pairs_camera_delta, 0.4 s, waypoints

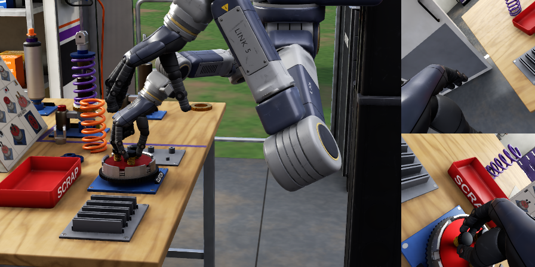R -171 46 1648, 1 96 30, -96 8 -25, 17, tips 15 30 124, 24 62 125, 6 62 126, -10 42 56, -22 41 51. L -84 -50 1121, 1 96 29, 99 3 -14, 96, tips 15 12 123, 21 -106 124, 4 -106 125, -13 -107 122, -28 -104 102. Base. Camera 603, -1 -96 -29

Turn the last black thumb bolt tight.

R: position x=+0 y=-1 z=+0 rotation rx=-0.1 ry=-6.2 rz=-1.8 grip=+10 thumb thumb_x=+0 thumb_y=-6 thumb_z=+0 index index_x=+1 index_y=+6 index_z=+0 middle middle_x=+0 middle_y=+6 middle_z=+0 ring ring_x=+0 ring_y=-1 ring_z=+1 little little_x=+0 little_y=-1 little_z=+1 | L: position x=+0 y=+0 z=+0 rotation rx=+0.0 ry=+0.0 rz=+0.1 | base forward=+0 left=+0 turn_left=+0.0
